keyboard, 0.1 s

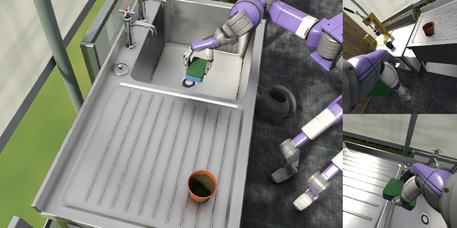R 98 881 824, -18 91 -36, -95 -7 29, 52, tips 16 12 125, 21 80 125, 4 80 126, -13 76 122. L 544 786 303, 0 100 0, 86 0 52, 96, tips 15 12 123, 21 -106 124, 4 -106 125, -13 -107 122. Camera 1283, 0 82 57, 100 -1 0

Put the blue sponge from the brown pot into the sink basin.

R> a1 f12 w20 x15
